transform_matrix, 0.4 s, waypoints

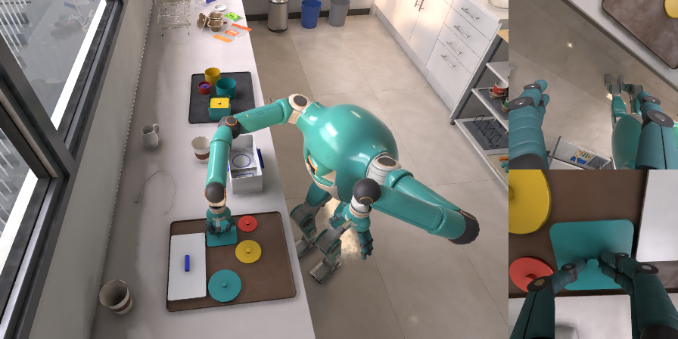R 612 -57 858, 0 1 -100, 86 -51 -1, 23, tips 0 -20 145, 12 20 146, -12 20 146. L 362 325 1064, 0 0 -100, 0 -100 0, 126, tips 0 75 145, 12 -74 147, -12 -74 147. Base. Camera 940 595 2025, -40 -53 -75, -80 60 0
right matrix: 0.508 0.861 -0.003 0.612 0.861 -0.508 0.011 -0.057 0.008 -0.009 -1.000 0.858; gripper: 0.023; thumb: 0.000 -0.020 0.145; index: 0.012 0.020 0.146; middle: -0.012 0.020 0.146
left matrix: 1.000 0.001 0.001 0.362 0.001 -1.000 -0.001 0.325 0.001 0.001 -1.000 1.064; gripper: 0.126; thumb: 0.000 0.075 0.145; index: 0.012 -0.074 0.147; middle: -0.012 -0.074 0.147
base: 0.000 0.000 0.000

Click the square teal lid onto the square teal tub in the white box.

right matrix: 0.508 0.861 -0.005 0.612 0.861 -0.508 0.012 -0.057 0.008 -0.010 -1.000 0.857; gripper: 0.012; thumb: 0.000 -0.017 0.145; index: 0.012 0.014 0.146; middle: -0.012 0.014 0.146
